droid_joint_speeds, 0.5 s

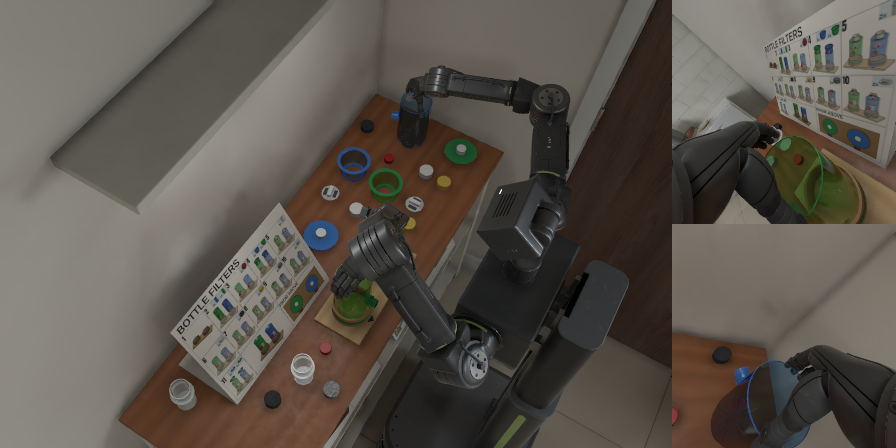R joints 115 74 -123 88 64 -61 64, 549 -521 178, 0 0 -100, 76 -65 0, 81, tips 13 -11 103, 17 90 104, 3 89 105, -11 86 102, -23 84 88. L joints 138 -1 -134 117 114 -74 160, 401 78 194, 0 0 -100, -30 -95 0, 81, tips 12 21 98, 18 -100 98, 3 -100 99, -10 -100 97, -23 -96 80. Torso joints 705. Base. Camera 25 772 1704, 28 -45 -85, -85 -53 0

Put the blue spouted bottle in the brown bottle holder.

[0.08, 0.01, 0.05, 0.00, 0.04, -0.10, -0.07, 0.10, 0.000, 0.000, 0.000, 0.000, 0.000, 0.000, 0.000, 0.000, 0.000, 0.000, 0.000, 0.000, 0.000, 0.000, 0.000, 0.16, 0.08, 0.06, -0.01, 0.13, -0.10, -0.15, 0.00, 0.002, -0.002, 0.000, 0.000, 0.002, 0.002, 0.000, 0.000, 0.000, 0.000, 0.000, 0.000, 0.000, 0.000, 0.000, 0.000, 0.000, 0.000, 0.000]
